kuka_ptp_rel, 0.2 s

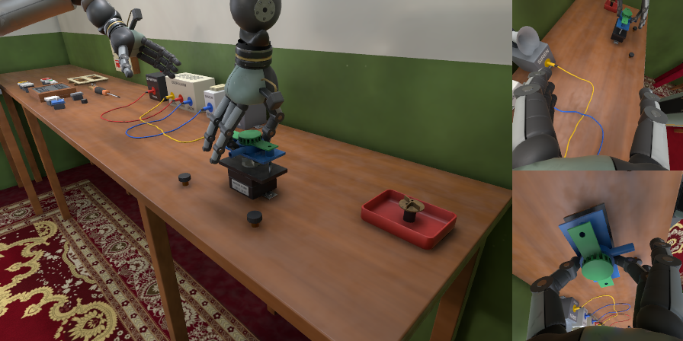R joints 115 31 -115 107 -63 19 -8, 517 -99 103, 1 18 -98, -100 9 1, 45, tips 0 -33 145, 23 82 144, 0 30 147, -23 78 145. L joints 19 81 -4 109 -68 37 147, 485 319 190, 24 -77 -59, -93 -37 9, 126, tips 0 76 145, 23 -74 147, 0 -74 147, -23 -74 147. Torso joints 613. Base. Camera 198 -604 335, 49 75 -44, 83 -56 -5

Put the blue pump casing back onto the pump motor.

R: PTP_REL {A1 -0.53, A2 -0.10, A3 -0.16, A4 -0.09, A5 0.29, A6 -0.51, A7 -0.05}
R: GRIP(30.5)
